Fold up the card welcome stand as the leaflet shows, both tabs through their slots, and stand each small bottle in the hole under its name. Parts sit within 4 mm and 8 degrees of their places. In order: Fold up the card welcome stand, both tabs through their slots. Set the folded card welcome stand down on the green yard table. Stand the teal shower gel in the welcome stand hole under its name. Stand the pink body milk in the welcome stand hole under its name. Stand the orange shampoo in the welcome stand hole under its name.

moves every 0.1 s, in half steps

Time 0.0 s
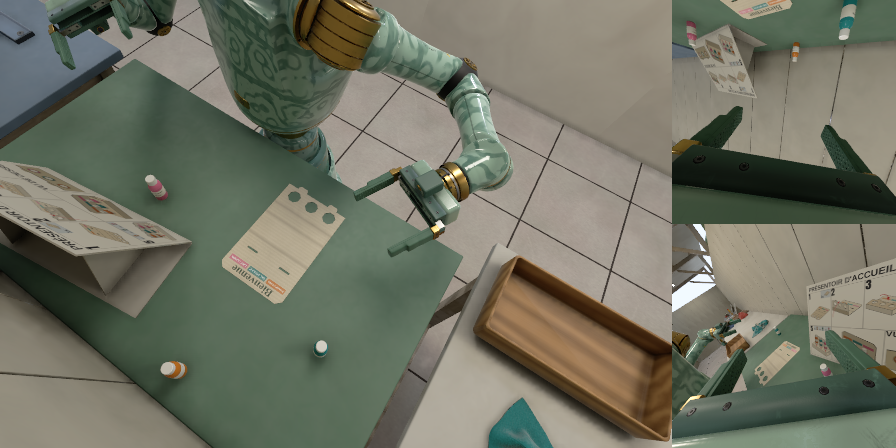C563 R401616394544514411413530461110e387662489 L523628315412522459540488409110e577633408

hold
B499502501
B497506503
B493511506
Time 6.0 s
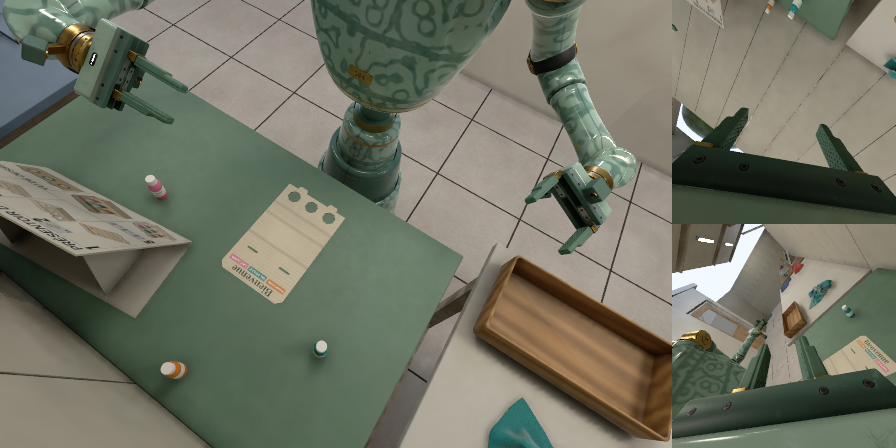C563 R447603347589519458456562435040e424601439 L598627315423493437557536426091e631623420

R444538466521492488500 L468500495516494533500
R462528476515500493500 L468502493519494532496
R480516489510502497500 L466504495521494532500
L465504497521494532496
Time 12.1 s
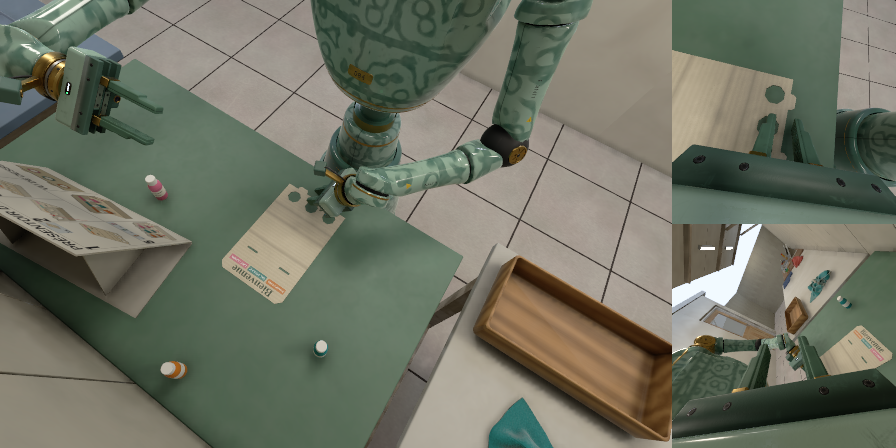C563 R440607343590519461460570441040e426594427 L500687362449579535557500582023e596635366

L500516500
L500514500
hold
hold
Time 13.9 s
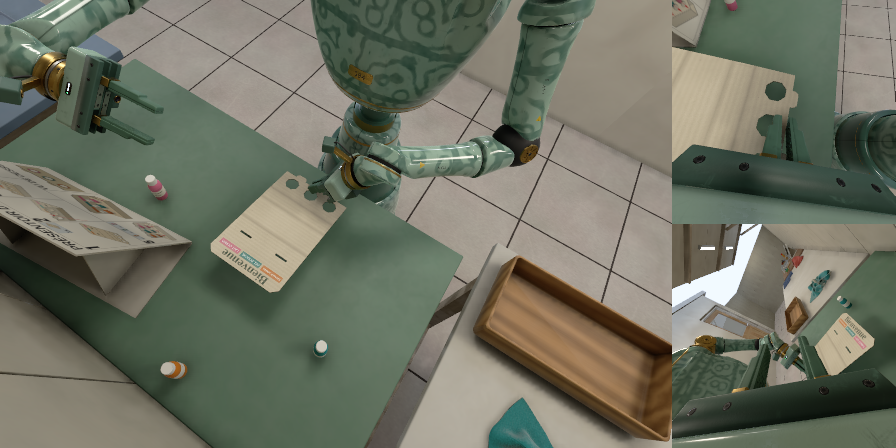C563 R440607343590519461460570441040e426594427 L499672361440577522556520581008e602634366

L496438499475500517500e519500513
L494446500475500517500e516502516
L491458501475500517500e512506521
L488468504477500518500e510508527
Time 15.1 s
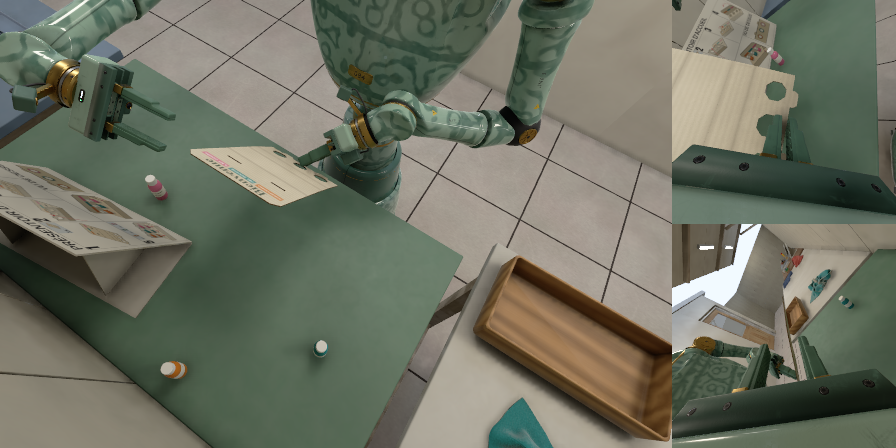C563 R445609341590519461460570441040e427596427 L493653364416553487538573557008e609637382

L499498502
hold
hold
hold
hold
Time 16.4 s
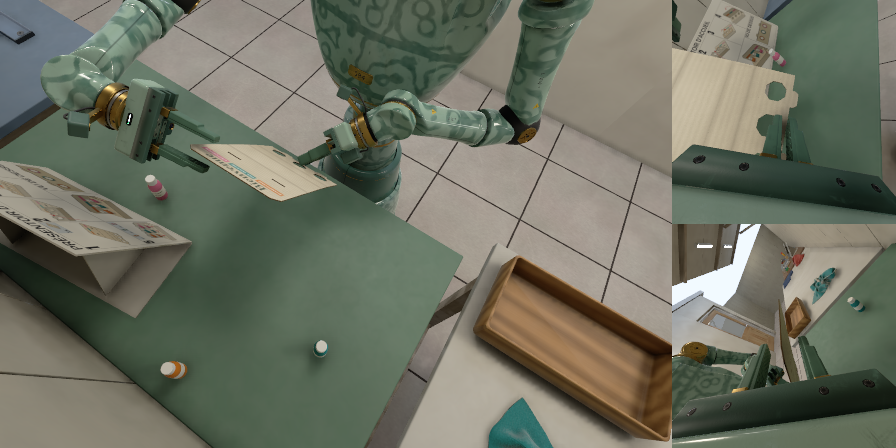C563 R461612334590518461460570441040e432602424 L493653364416552486537574556008e609637383

R502500501
R499498502500502500460
hold
R500500500
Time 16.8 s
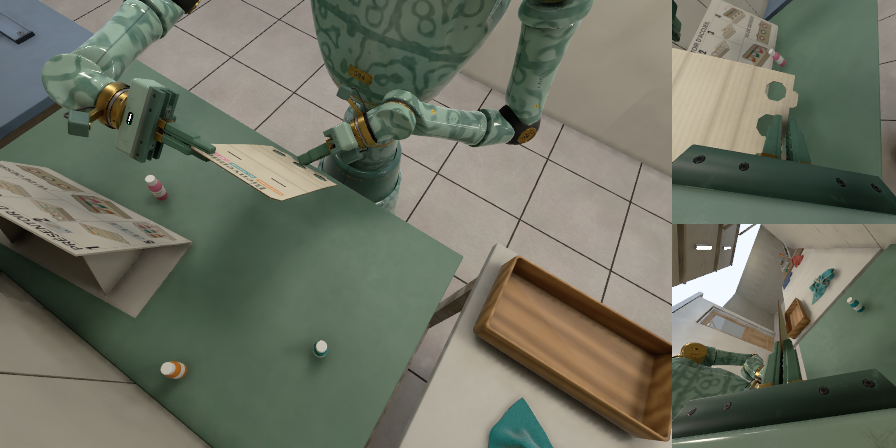C563 R461612334590518461460570441001e432603425 L493653364416552486537574556008e609637383

hold
hold
hold
R502498501500500500500 L500500500500500500511
hold
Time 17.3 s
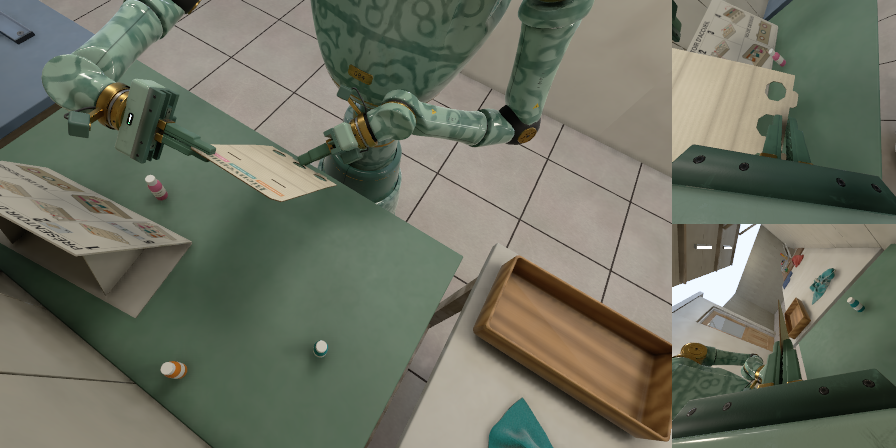C563 R461612334590518461460570441001e432603425 L493653364416552486537574556017e609637383

hold
hold
L501498503502500501500
L505490510508500501500
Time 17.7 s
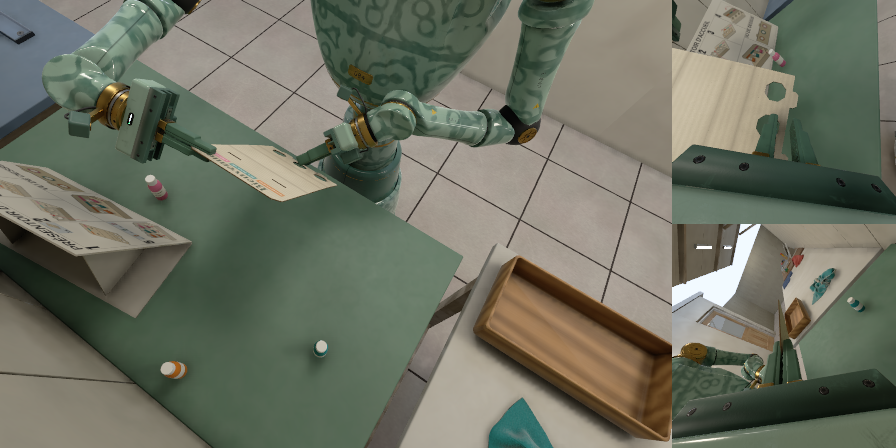C563 R461612334590518461460570441001e432603425 L493653364416552487537573557019e609637383

L511482518515500501500
L518480517525502500500
L522480510534502501500
R500500500 L523484495538502500500e519486464
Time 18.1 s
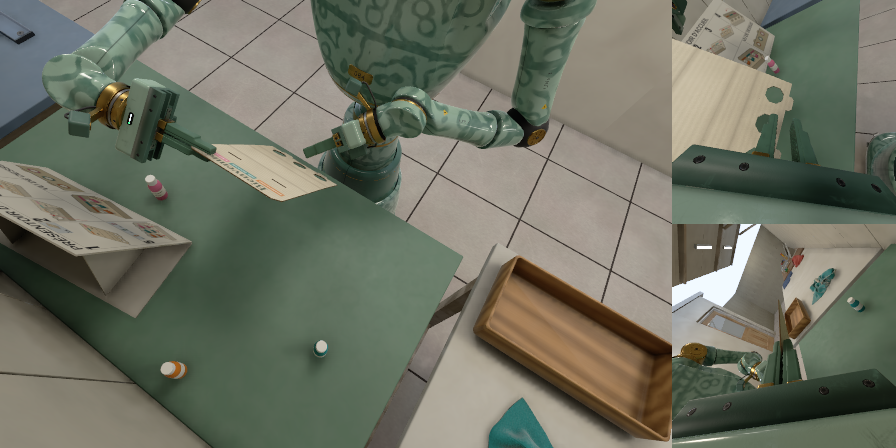C563 R461612334590518461460570441001e432603425 L496649367416554496537563568019e612636380

L521490482538502500503
L521494475538502500500
L524496474538502500500
L523494476538502500500
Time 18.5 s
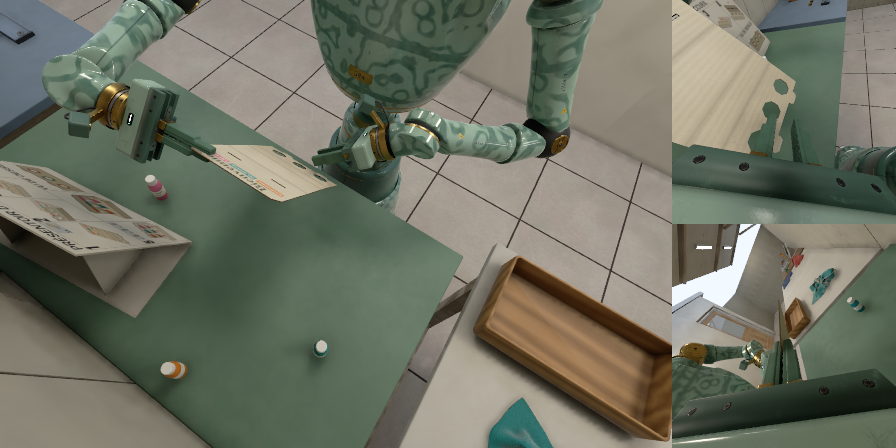C563 R461612334590518461460570441001e432603425 L501647362416552514538539584022e617631370

L524494474538502500500
L521492475537502502500
L521492475537500502503
L524492474538500500500
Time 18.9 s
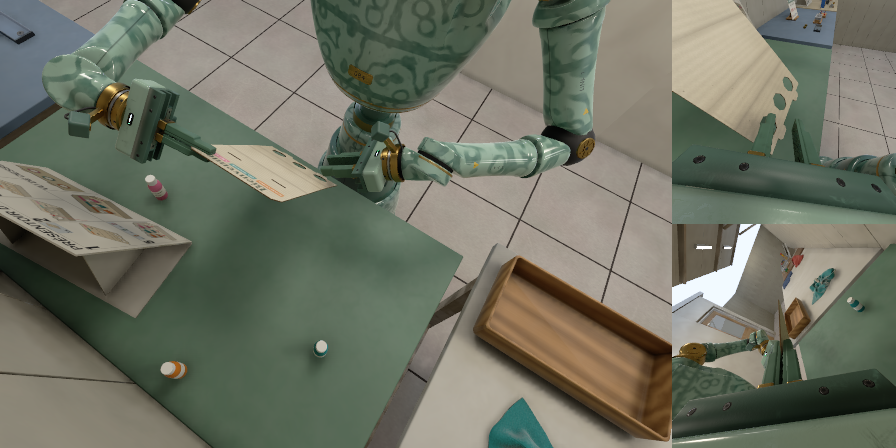C563 R461612334590518461460570441001e432603425 L506646356416546528538514591025e621625361

L524492474538502500500e511482480
Re505504498 L522492474537502502500
L521490475539502503500
L523490476540502501500
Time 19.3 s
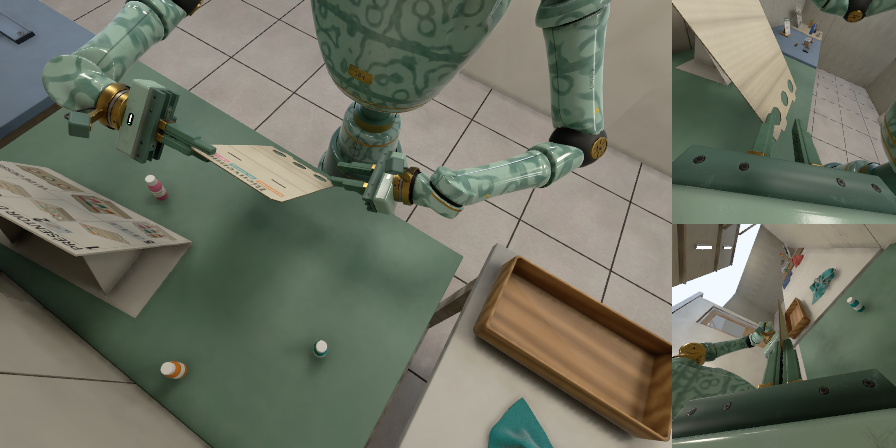C563 R461612334590518461460570441001e433603425 L511644351416535541540487591025e623622357

L521492475538502500505
L514496477538502500500
L506500481537502502505
L497508484537502502500
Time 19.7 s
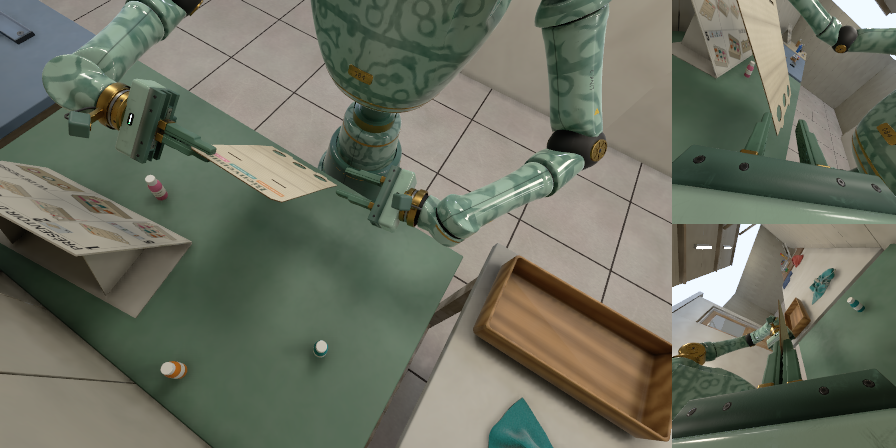C563 R461612334590519461460570441001e433603425 L513644346417522551541463583035e622621355

L491512484538502500504
L488514485540502501500
L485512489538500500500
L471508505532500500500
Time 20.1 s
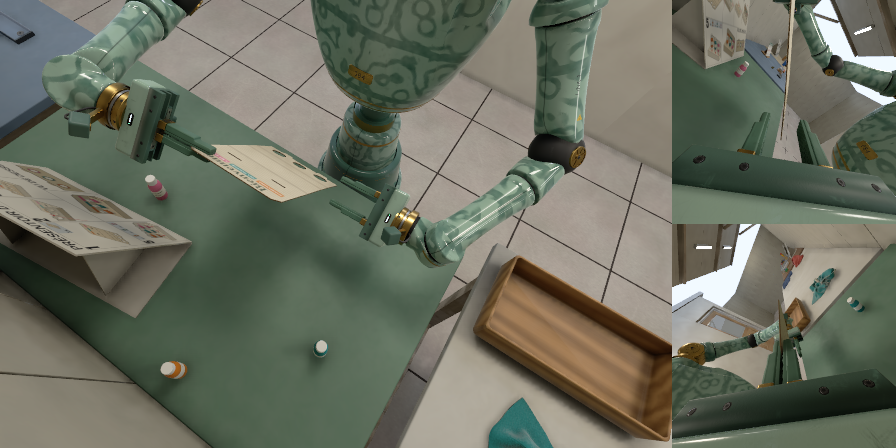C563 R461612334590519461460570441001e433603425 L510647343417507555541441569039e614624353

L456504523523502500500
L450500529517500499500
L456498529513500500500
L475498519506500500500
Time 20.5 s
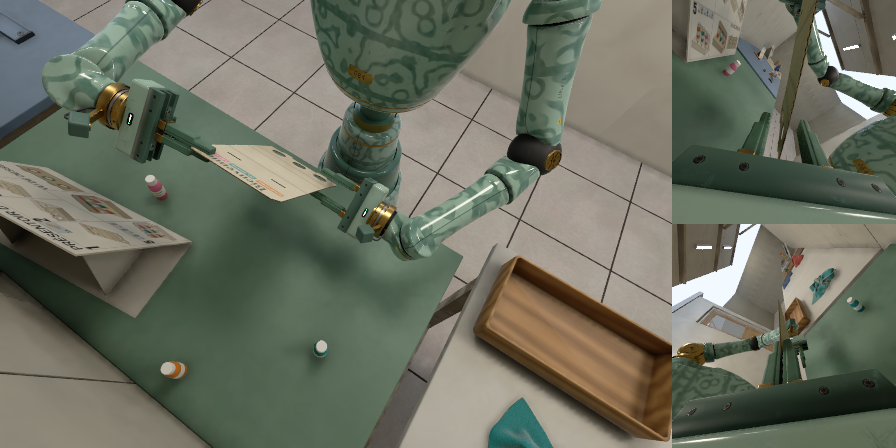C563 R461612334590518461460570441001e433603425 L501647349418500557542433561039e605628355

hold
hold
L502500501500500500461
hold
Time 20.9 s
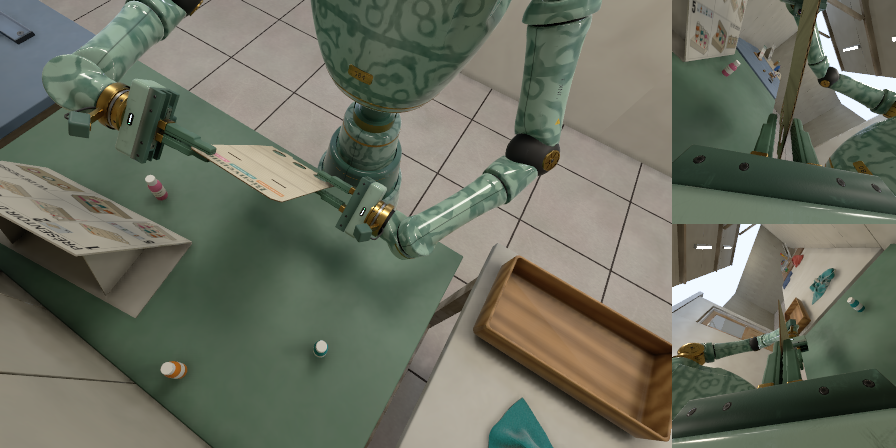C563 R461612334590519461460570441001e433603425 L500647349417500556542433561021e605628355

hold
L500498500
hold
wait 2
R500498500497500503500 L500500500506500496500
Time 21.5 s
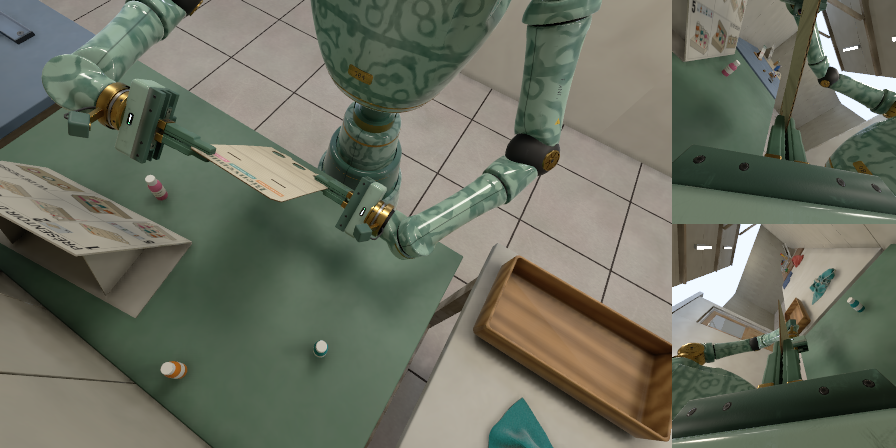C563 R461612334590518461460570441001e433603425 L500647349417500556542433561002e605628355

R499496502491502508500 L498500499514500490500
R501496503486502510500 L499500497520500486500e497504503
R502496505485500512500 L499500497525500483500
R506496508483500511500 L498500499527498482500
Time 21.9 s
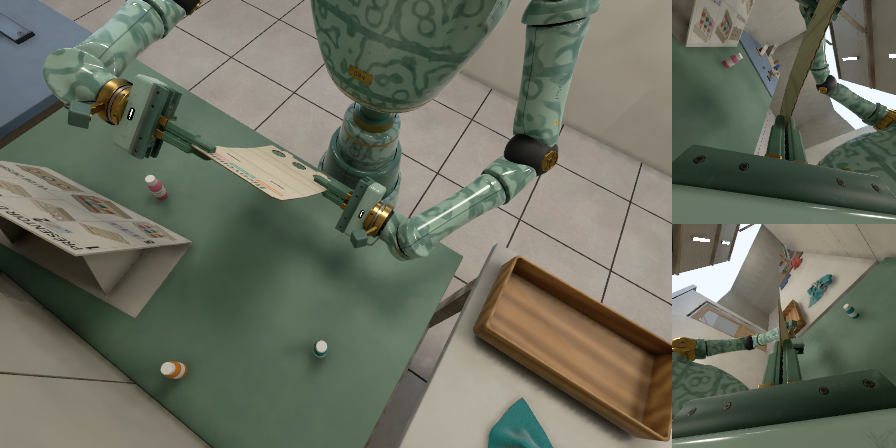C563 R461611334589521459455562436001e432604427 L500647349418500557535421550002e604629355

R505496510481500513500 L497498497528500480500e497498497
R507498511480500514500 L498498495530500479500
R510500514480500516500 L497500497532498479500
R511502517480500514500 L498500495530498479500e496500499
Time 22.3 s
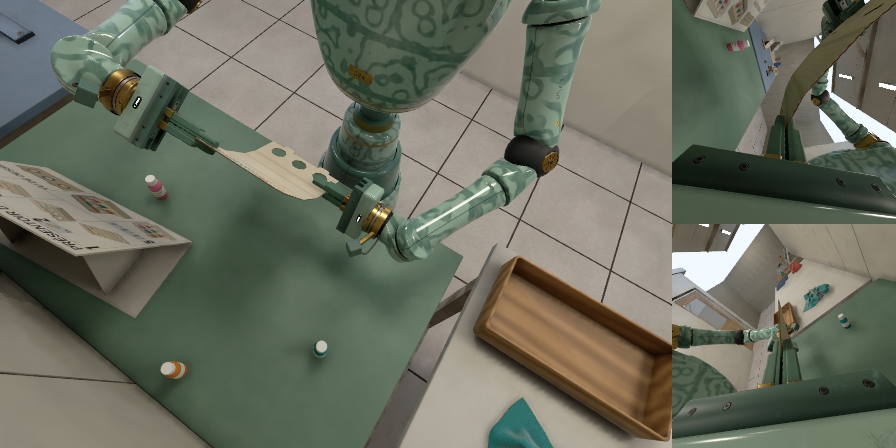C563 R462611337586523455450547427001e431607431 L500647348418500557522407531002e604628354

R511504517482500515500 L496496494530498479500e492506506
R513508517482500515500 L494496494532498479500
R514510520482500517500 L495498496532498479500e495502502
R516510522482500517500 L496498494533498477500e496504505
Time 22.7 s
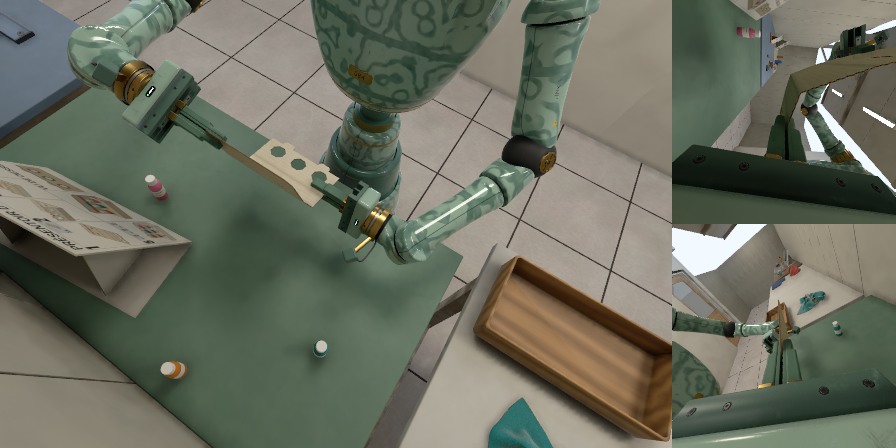C563 R465611340584524451446530422001e431610437 L499647347418500558506401508002e602628354

R516512522482500517500 L495498496531498477500
R515510524482500515500 L495498496530498479500
R516506522482500515500 L498500495530498479500e497502503
R518502523482500515500 L498500495531498477500
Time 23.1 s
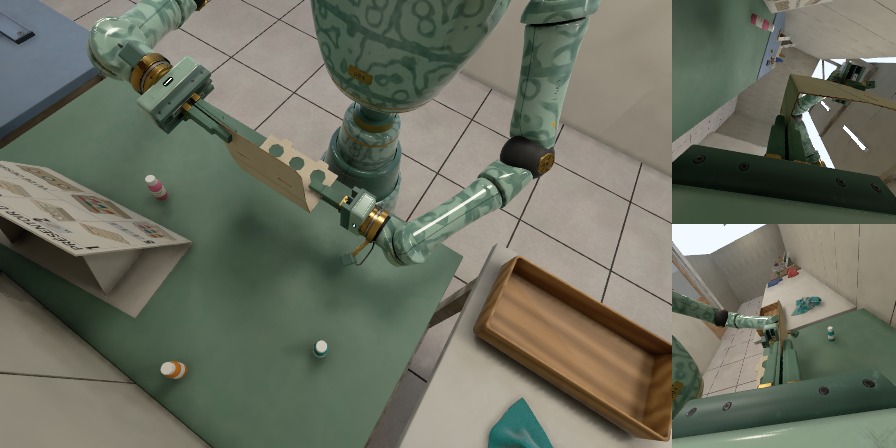C563 R468613345581525447443512418001e431613444 L498647346418499558490402484002e601628354

R517498525482500517500 L497500497531498477500e498502506
R517498525480500514500 L497500497531498477500
R515498524480500514500 L498502495531498477500e500500500
R515498524482500515500 L498502495531498477500
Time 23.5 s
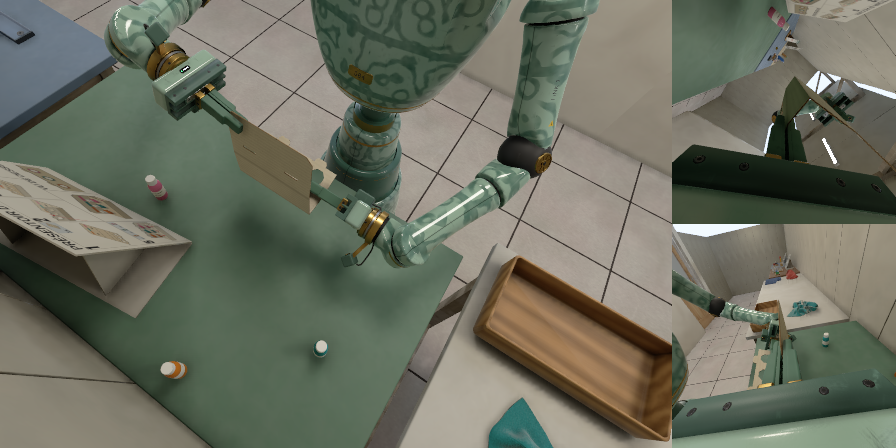C563 R472613350579525444444493418001e432616451 L498647345418499558474411462002e600628353

R517500525482502515500 L498502495531498477500e496502505
R516502527480502514500 L498502495529498476500
R516504529480500516500 L497500497529498476500
R518504527482500515500 L498500495531498477500e501502503
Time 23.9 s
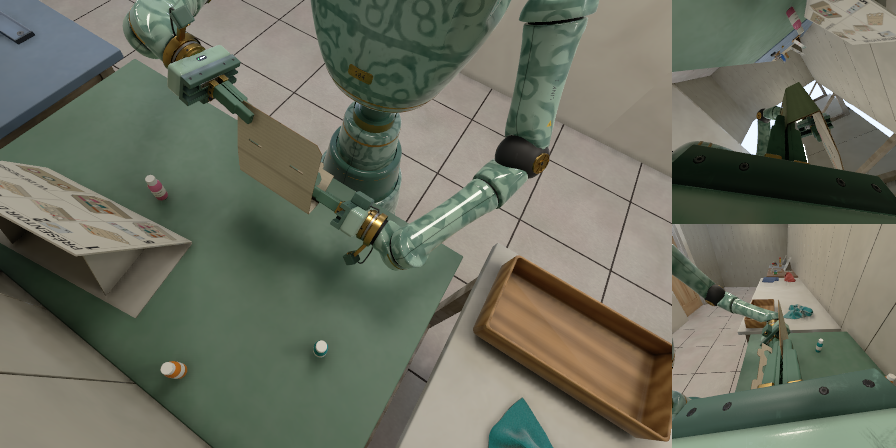C563 R475613355576525440445475420001e433618458 L497647345419499558461428443002e599628353

R518506527482502515500 L498502495532498475500
R516508527482502517500 L498502495531498477500e499502502
R515508524480500516500 L498500495529498476500e498504506
R509512516479500518500 L498500495531498477500
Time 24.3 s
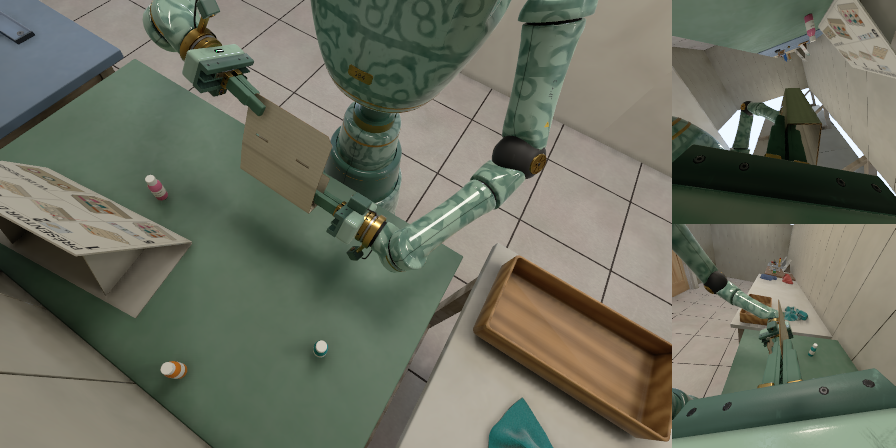C563 R479614361574523436449457426001e435620466 L497647344419499558450451429002e597629353

R504514508476502519500 L498500495531498477500
R499516502474502521500 L498500495531498477500e499500502
R496516499473502523500 L499500496531498477500
R495520496473502523500 L499500497531498477500
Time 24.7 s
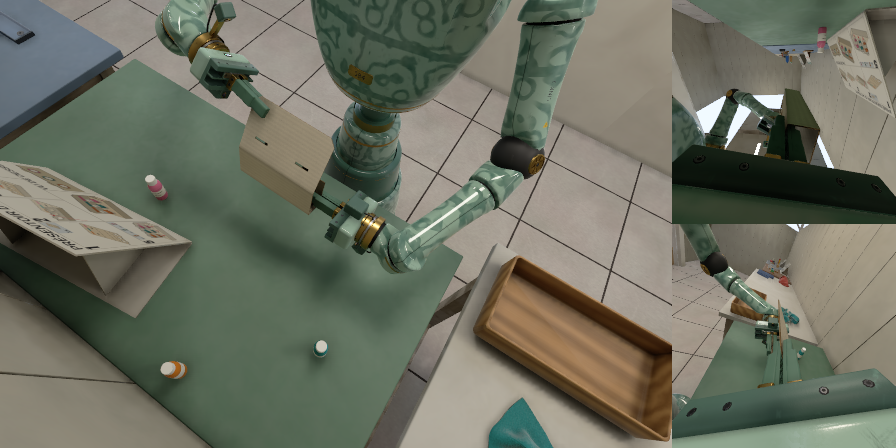C563 R480617362571520432456437436001e437622469 L496647343418499558444478420002e596628353

R493524496473502523500e521516512 L498500495531498477500e498500499
R493524496473504523500e524518510 L498500495529498478500e494504506
R493526496474504521500e520514509 L498502495528498480500
R495524496479504518500 L499502496525498483500
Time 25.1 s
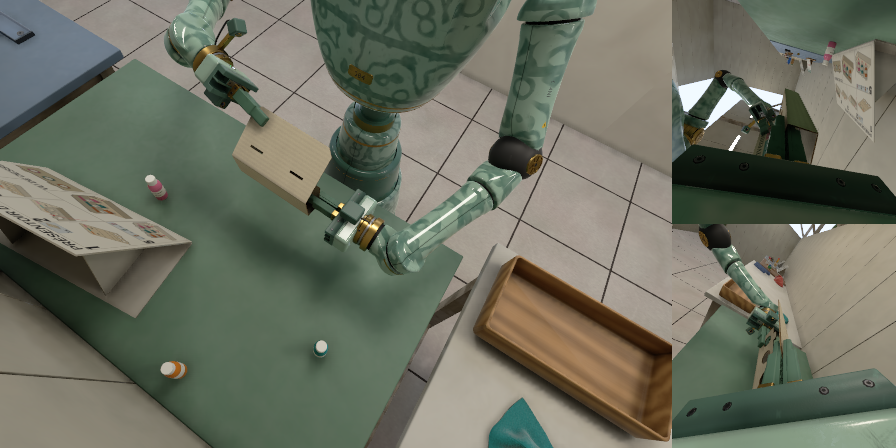C563 R479623361568515429466420451001e442625471 L495647342419499558442505419002e595628352

R495520496482504515500 L499500496520498486500e501500503
L501500498511498491500
hold
R498500499
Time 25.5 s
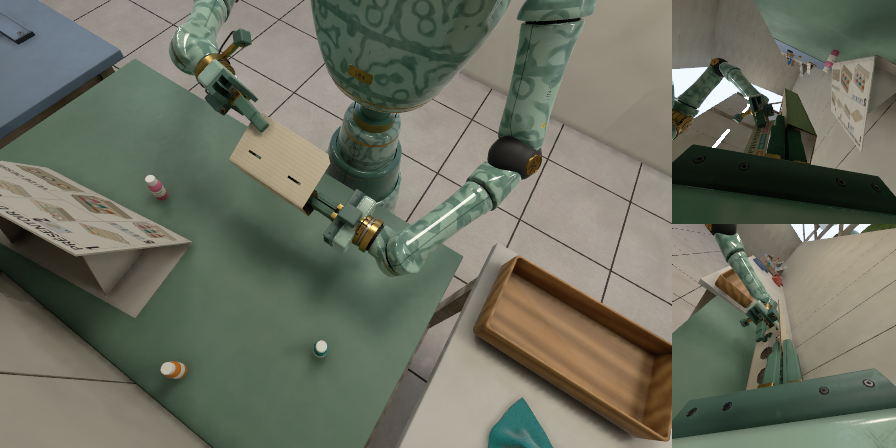C563 R479625360567513427471414457001e444626472 L495647342419499558443517420002e595628352

hold
hold
hold
L501496498506498494500
L501494498512498489500
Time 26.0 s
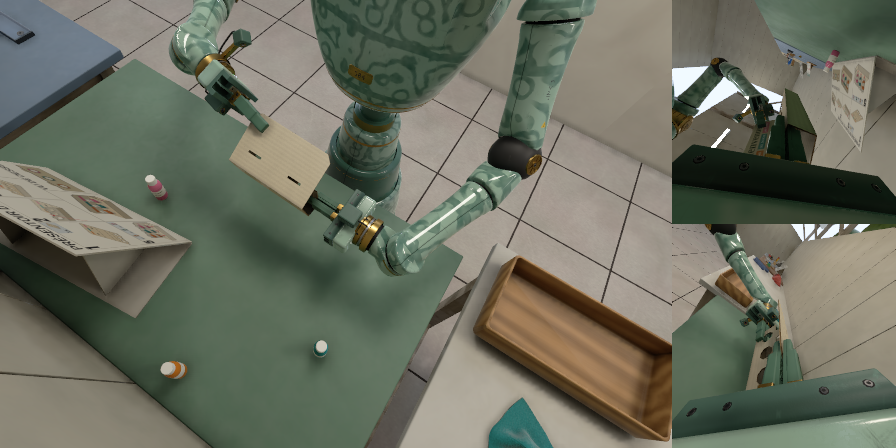C563 R479625360567514427471414457001e444626472 L495647342419499558443519420002e595628352

R498500499499502504500 L501492498517498487500e505502504
L499492497517498487500e501506509
L499494497514498490500e502504505
L501494498511498491500
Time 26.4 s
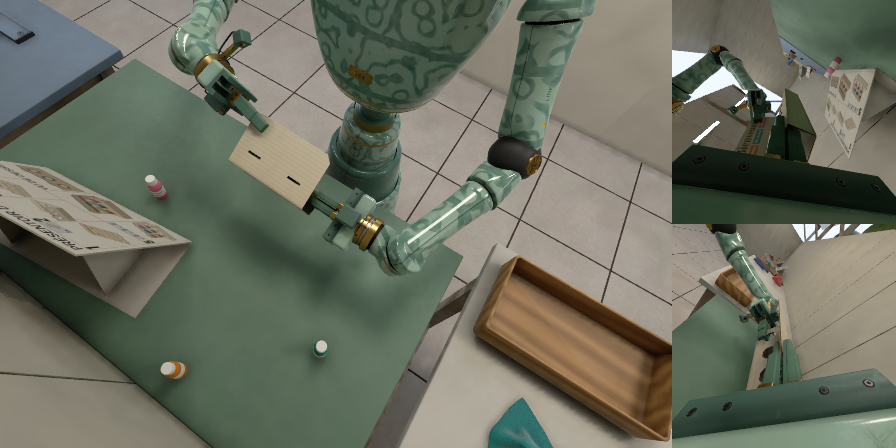C563 R478625360567514427472414458001e443626472 L495646341419499558445533423002e595628352

L503492499511498491500
L502492501511498491500
L500490500511498491500
L500490500511498491500
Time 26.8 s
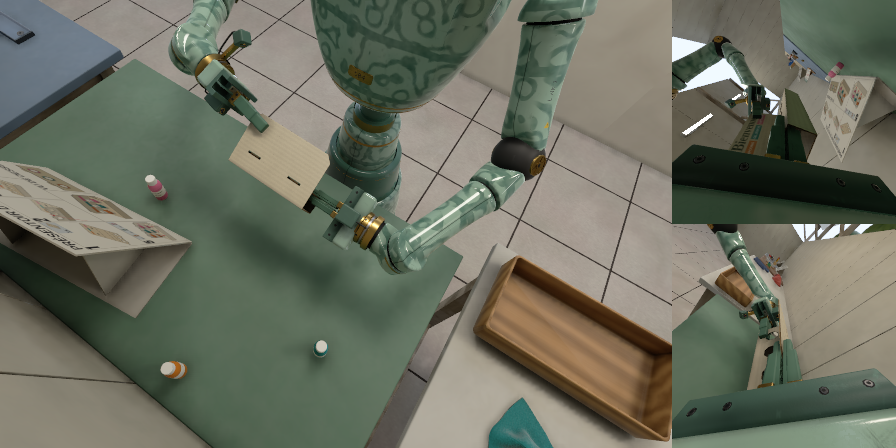C563 R478625360567514427472414458001e443626472 L495644341419499558447543426002e596628351

L502490501510498491500
L502488501509498492500
L501488498506498496500
L498492495
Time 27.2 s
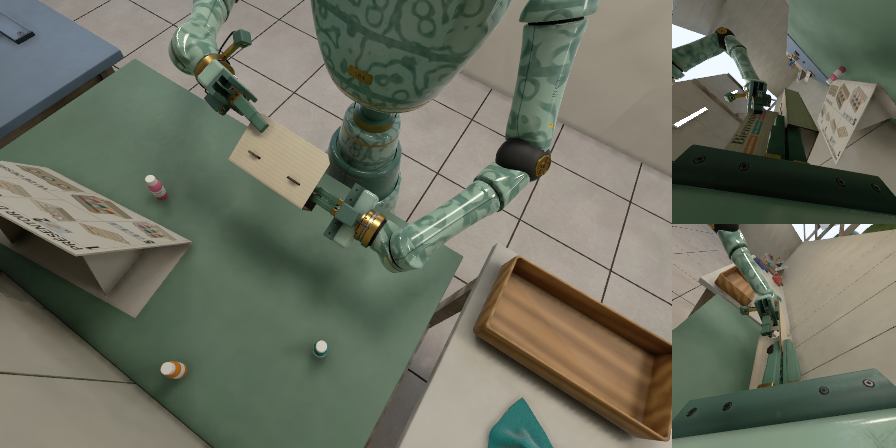C563 R478625360567514427472414458001e444626472 L495642342419500558450550430002e598627350

hold
L499498497
R499500502502502501500
L502500501
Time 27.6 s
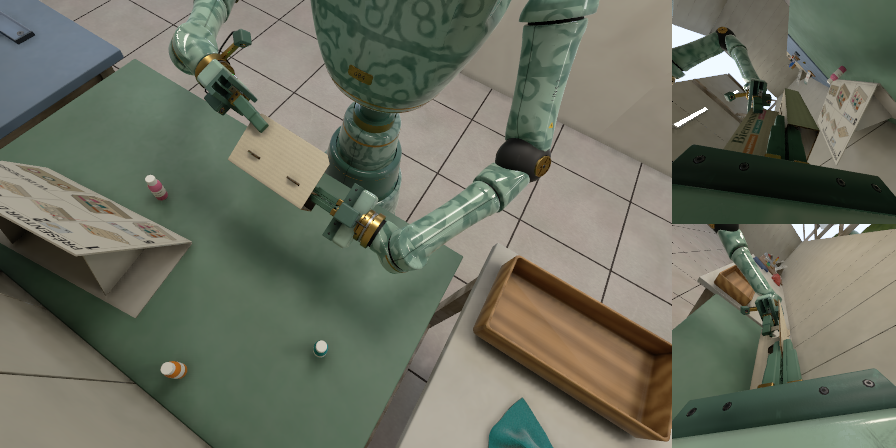C563 R478625360567513427472414458001e444626472 L495641341419500558449550430002e597626350

R499502502
hold
hold
L501498498500498500514
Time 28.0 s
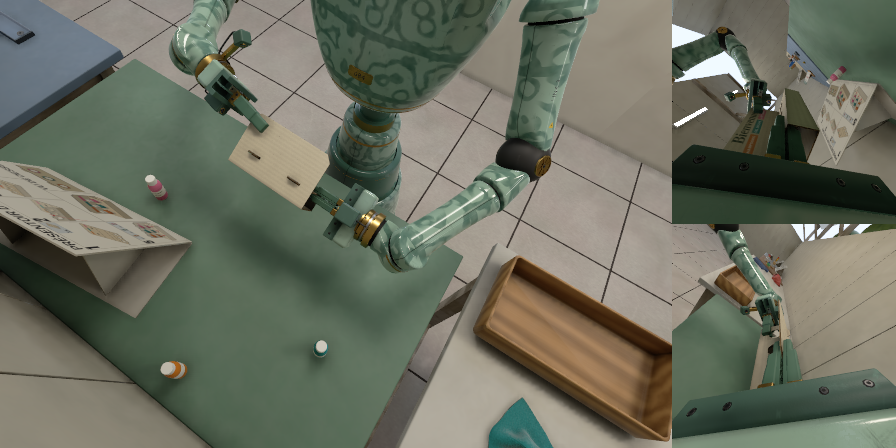C563 R478625360567514427472414458001e444626472 L495642341419500558449550430007e598626350

hold
L500500500
hold
hold
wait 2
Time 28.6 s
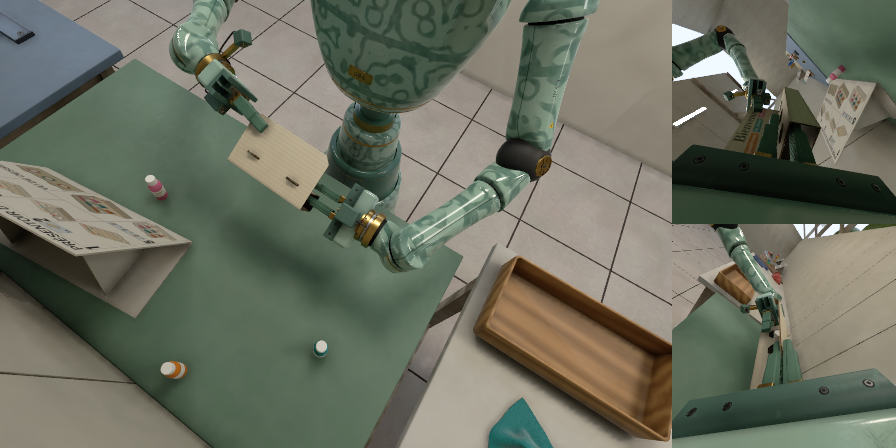C563 R478625360566514426472414458001e444626472 L495642341418500558450550429016e598627350

hold
hold
R500498500498500499500
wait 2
L520498490
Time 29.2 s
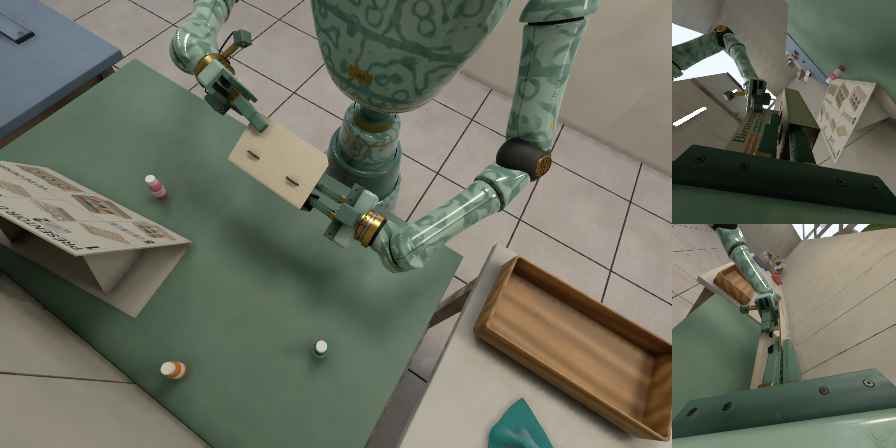C563 R478625360566514426472414458001e444626472 L495642341418500558450550429016e598627350

L540498476
L558502459496500501500
R502500501501500498500 L565504452489502501503e521490494
R499506496506500494500 L544508464477506499500e506492494
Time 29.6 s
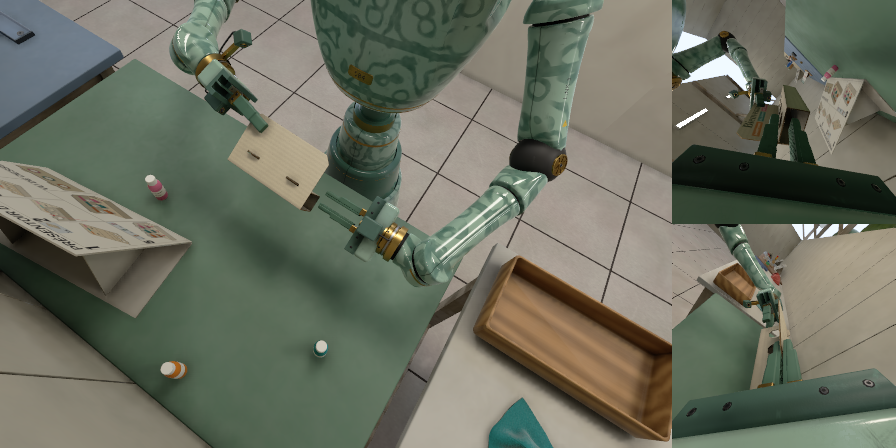C563 R478625360566513426471414458001e444626472 L506642333418502558450547427017e603624349

R495514490512502489500 L517512480469508498503e494492487
R492522480518504483500 L503514484465510499500
R489528475524506479500 L501516485464510500500
R490530473527506475500 L503514486464510500500
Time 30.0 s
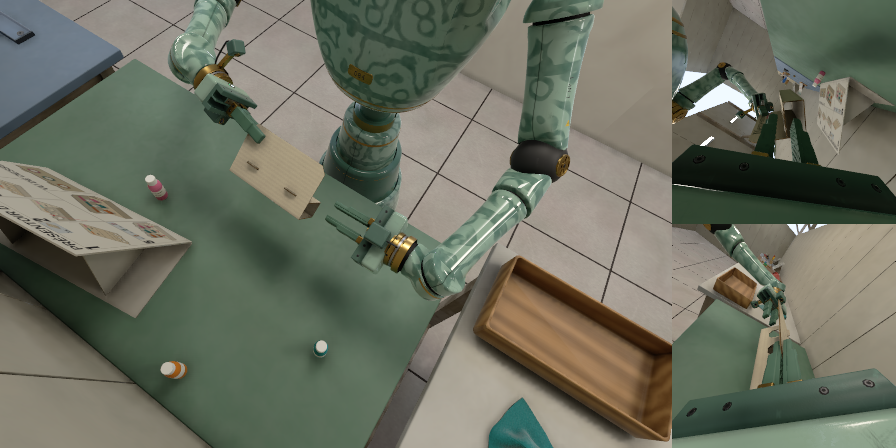C563 R477630356566515427460424448001e444627468 L508645329422517561445529422020e602622346

R490530473529506476500 L503514486465512499504
R492530474529506476500 L503514484465512499500
R490530473527506475500 L503514484465512499500
R490532473527506475500 L503514484465512499500
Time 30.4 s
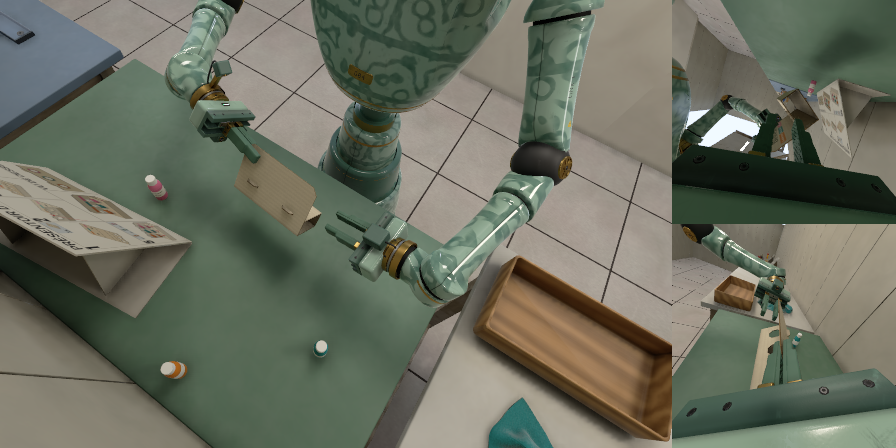C563 R475636351566518427447442437001e445627462 L509648326427531561439511422024e600620342

R490532473527506475500 L502512482464512500504
R488530475529506476500 L502514482464512500500
R489530475529506476500 L502514482465512499500
R490530473527506475500 L502514482465514499500
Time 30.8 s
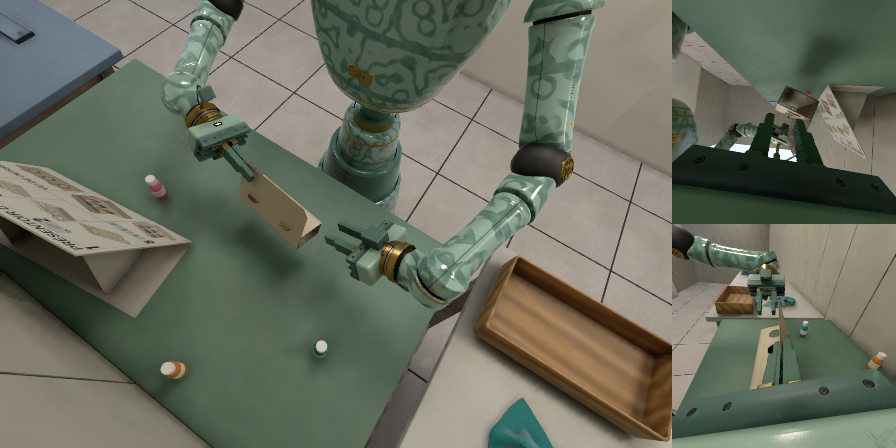C563 R472644345567522429435471430001e445627455 L509651322433549556431488429028e598618340

R490532473527506475500 L503514480466514499504
R491540476527506477500 L503514480466514499500
R493552478524506481500 L503512478465514497500
R494566485517504487500 L503512478465514497500
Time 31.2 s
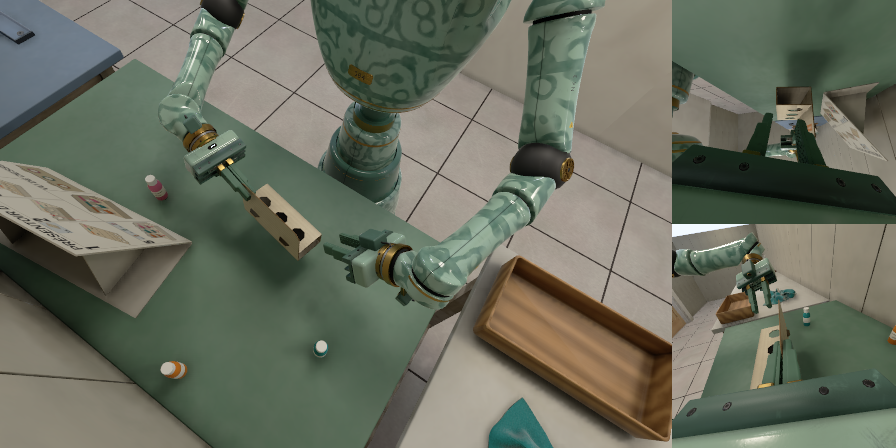C563 R470653339568523431430496429001e447627447 L510655317439563549424472442032e597616339

R498572493508502494500 L501512477466514499504
R501568498 L501512477466514499500
R500554500 L501512477465514497500
R499540502 L501512477465516497500e491502501
